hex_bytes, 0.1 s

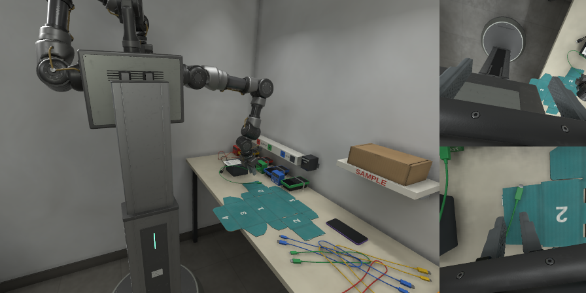R 213 569 1214, 33 92 22, 56 0 -83, 21. L -382 14 1159, 0 100 0, 90 0 43, 110. Base. Camera 653, 1 32 95, 100 -3 0

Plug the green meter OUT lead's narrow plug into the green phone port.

7ED8228077F480981CCFB800800800800800800000800800800
